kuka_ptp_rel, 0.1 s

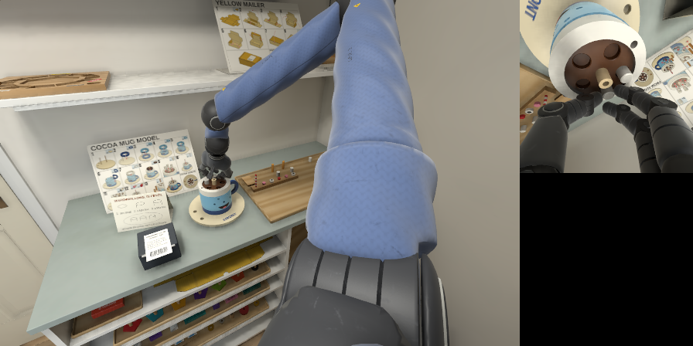R joints -18 124 -5 122 -47 -21 114, 664 -680 160, 44 -38 -82, 88 35 31, 8, tips 0 -17 176, 15 22 178, -15 4 174. Torso joints 727. Base. Head -60 32. Camera 100 -86 664, 43 -73 -53, -86 -51 0

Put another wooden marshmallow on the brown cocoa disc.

GRIP(19.8)
SET_thumb({thumb_x 0.0, thumb_y -1.1, thumb_z 0.4})
SET_middle({middle_x 0.0, middle_y 5.2, middle_z 1.0})
